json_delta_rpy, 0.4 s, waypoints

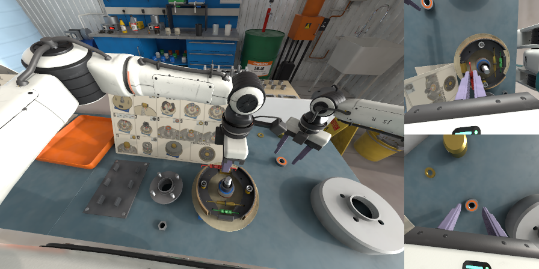R 512 -310 56, 0 0 -100, -64 -77 0, 64. L 379 -43 149, 0 1 -100, -100 0 0, 11. Base. Head 6 47. Camera 149 9 537, 68 7 -73, 11 -99 0

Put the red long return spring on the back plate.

{"right": {"position": {"x": 0.1, "y": 0.0, "z": 0.2}, "rotation": {"roll": 0.0, "pitch": -0.1, "yaw": -0.1}}, "left": {"position": {"x": -0.9, "y": -28.4, "z": -37.6}, "rotation": {"roll": -0.4, "pitch": -0.2, "yaw": 0.1}, "grip": 0.00}, "base": {"forward": -0.5, "left": 0.0, "turn_left": 0.0}, "head": {"pan": 0.6, "tilt": -0.5}}
